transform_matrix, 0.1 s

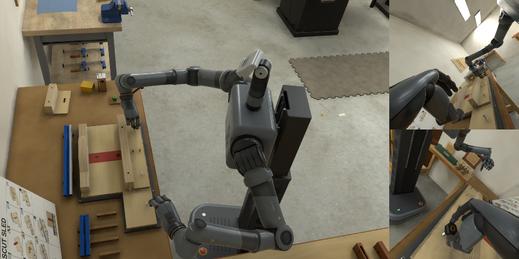R 559 -198 78, 0 3 -100, -40 92 3, 14, tips 16 25 123, 25 66 124, 6 45 63, -14 43 56. L 369 342 207, 37 -55 -75, -43 61 -67, 42, tips 16 -18 124, 26 -76 125, 6 -76 125, -15 -75 121. Base. Camera 314 1115 1454, -3 -69 -72, -100 -4 8
right matrix: -0.917 -0.398 -0.001 0.559 -0.398 0.917 0.031 -0.198 -0.011 0.029 -1.000 0.078; gripper: 0.014; thumb: 0.016 0.025 0.123; index: 0.025 0.066 0.124; middle: 0.006 0.045 0.063; ring: -0.014 0.043 0.056
left matrix: -0.821 -0.430 0.375 0.369 -0.570 0.609 -0.551 0.342 0.009 -0.667 -0.745 0.207; gripper: 0.042; thumb: 0.016 -0.018 0.124; index: 0.026 -0.076 0.125; middle: 0.006 -0.076 0.125; ring: -0.015 -0.075 0.121
base: 0.000 0.000 0.000

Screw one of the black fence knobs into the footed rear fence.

right matrix: -0.917 -0.398 -0.001 0.559 -0.398 0.917 0.031 -0.199 -0.011 0.029 -1.000 0.078; gripper: 0.000; thumb: 0.022 0.052 0.114; index: 0.023 0.041 0.114; ring: -0.013 0.043 0.056
left thumb: 0.017 -0.018 0.124
